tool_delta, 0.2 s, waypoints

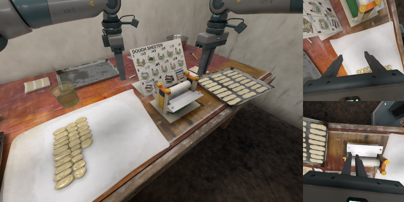R 240 280 516, 0 100 0, -87 0 -50, 14. L -141 277 504, 0 100 0, 33 0 -94, 84. Base. Head 0 42. Camera 516, 0 67 74, 100 0 0

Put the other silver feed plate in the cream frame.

R500498501500500500500 L502500500 B493506511 E499500
